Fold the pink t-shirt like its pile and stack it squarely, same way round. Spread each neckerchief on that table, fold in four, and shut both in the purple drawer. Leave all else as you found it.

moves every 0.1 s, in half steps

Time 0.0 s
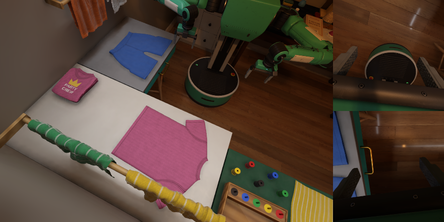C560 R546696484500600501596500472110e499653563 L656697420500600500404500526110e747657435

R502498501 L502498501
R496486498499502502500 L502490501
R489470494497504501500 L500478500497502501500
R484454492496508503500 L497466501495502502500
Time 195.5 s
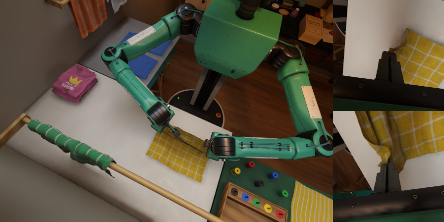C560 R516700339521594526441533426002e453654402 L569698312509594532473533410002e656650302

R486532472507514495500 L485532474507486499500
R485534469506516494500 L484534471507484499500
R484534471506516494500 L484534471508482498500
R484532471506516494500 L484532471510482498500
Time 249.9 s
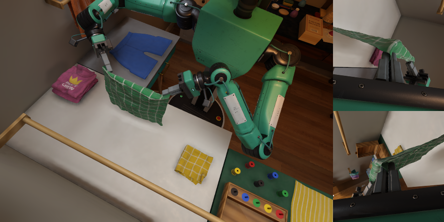C560 R454642370539550423477586545002e446636502 L509641344414551492449414496002e613673307

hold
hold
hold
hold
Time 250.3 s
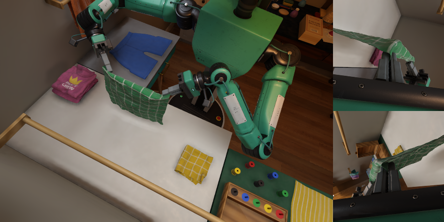C560 R454642370539550423477586545002e446636502 L509641344414551492449414496002e613673307

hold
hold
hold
R504496488 L505496487502500501500
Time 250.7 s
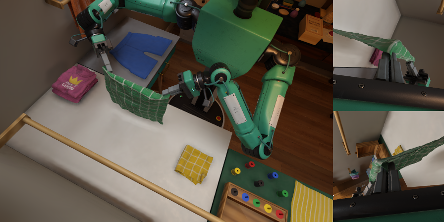C560 R454642370539550423477586545002e446636502 L509641344414551492449414496002e613673307

R505496473 L505496473
R507498461 L507498461
R508498455502502501500 L508498452501500498500
R508496447 L508496447
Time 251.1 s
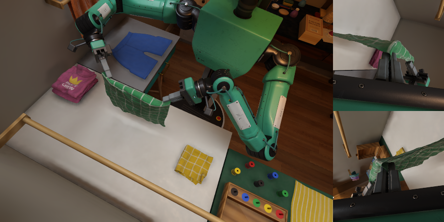C560 R455642361539551423477586546002e444639493 L510641335415551493449414495002e618673306

R508494443 L506496442500502500500
R508496438 L506498438e533492488
R505496435502500501500e487508427 L506498433498502499500
R505496430e489502424 L504496432
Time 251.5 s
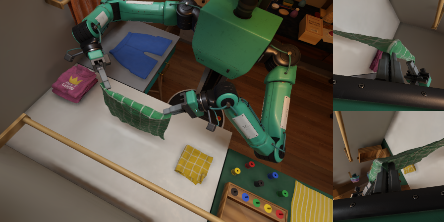C560 R456642346539552424477585546002e440642479 L511641321415552494448415497002e625671303

R505496430 L503496431
R504498432499502502500 L503498431500500500500
R502496433 L500498432500502500500
R499496434 L499498434
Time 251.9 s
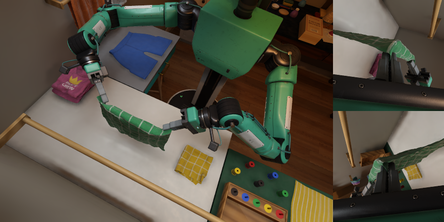C560 R456642333538552424476585546002e439642463 L510641308415552495448415497002e629670302

R498498436 L498498436
R498500440 L498500440500500500500
R498498444 L497500442
R497498446 L497500446500502500500
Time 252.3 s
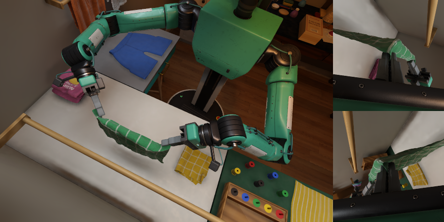C560 R455642318538552424476585546002e440643449 L509641292415552496448415497002e630668301

R497500451 L497500451
R497502455 L497502455
R496500461 L496502461
R496498466 L496500466
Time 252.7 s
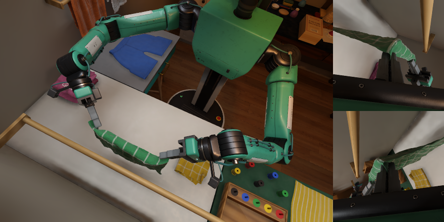C560 R454643308538552424476585546002e442643439 L508642283415553497448415497002e629667301

R494498472 L495500470
R498500478 L496498478
R498500483 L498498483
hold
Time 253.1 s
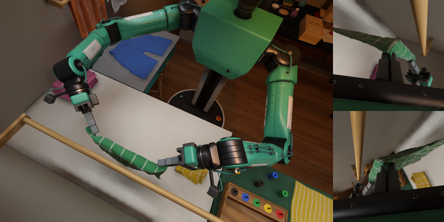C560 R453643303538552424476585546002e444642434 L507642278415553497448415498002e627666300

hold
hold
hold
R502498501
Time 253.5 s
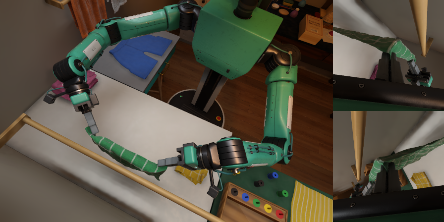C560 R452643303538552424476585546002e444642433 L507642278415552497448415498002e627666300

hold
hold
hold
hold
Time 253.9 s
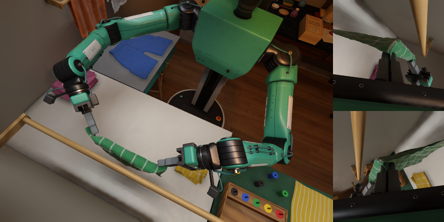C560 R452643303538552424476585546002e444642433 L507642278415552497448415497002e627666300

hold
hold
hold
hold
